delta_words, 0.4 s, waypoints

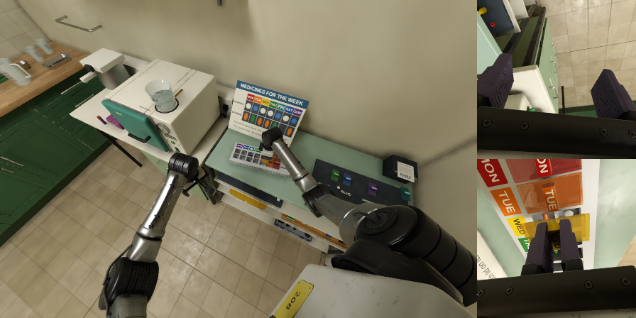R 154 752 454, 0 100 0, -29 0 -96, 12. L -181 638 246, 0 100 0, -74 0 -67, 94. Base. Camera 1715, 0 87 50, 100 0 0

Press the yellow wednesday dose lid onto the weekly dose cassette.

R left 13 down 28 away 4 tipaway 0 close 12 L right 1 down 1 tipaway 0 B500500500
